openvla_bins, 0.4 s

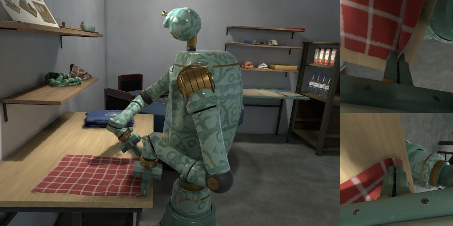R -146 223 1341, 61 76 21, 79 -60 -14, 3. L -103 316 1038, -16 95 25, 99 14 8, 2. Base. Camera 1397, 5 -96 -26

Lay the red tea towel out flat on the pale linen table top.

123 131 129 128 128 130 0 128 128 128 128 128 128 0 128 128 128
